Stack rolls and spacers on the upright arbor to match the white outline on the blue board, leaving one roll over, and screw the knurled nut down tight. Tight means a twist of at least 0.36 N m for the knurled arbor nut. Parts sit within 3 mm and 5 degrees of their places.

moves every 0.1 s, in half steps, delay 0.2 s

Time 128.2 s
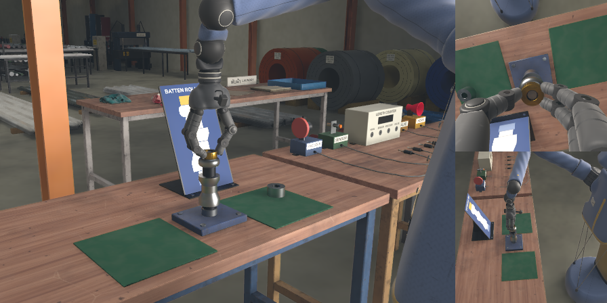C515 R486579549500600500406500466031t500473675i515526677m485527677e587462579

R498496496502544501500
R498496496502544501500
R497496498500544500500
R497496498500536500500
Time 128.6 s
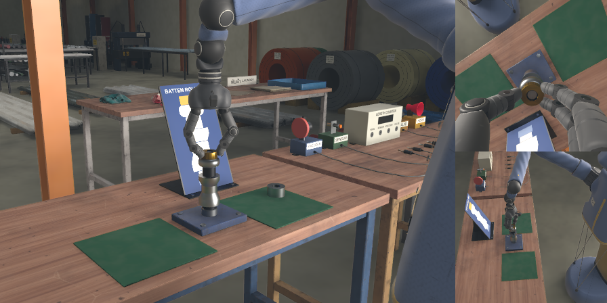C515 R486579548500600500400500497031t500473675i515526677m485527677e587463580

R497496498500524500500
R501498498500492500500
R501498498
hold
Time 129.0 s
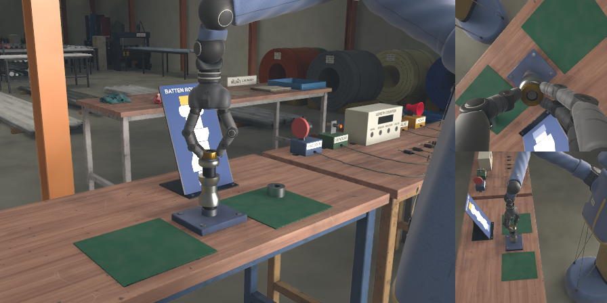C515 R486579548500600500400500509031t500473675i515525677m485527677e587465580

hold
hold
R499498497500504500500t500517494i500488496m500486496
R499498497500508500500t500503499i500498499m500498499
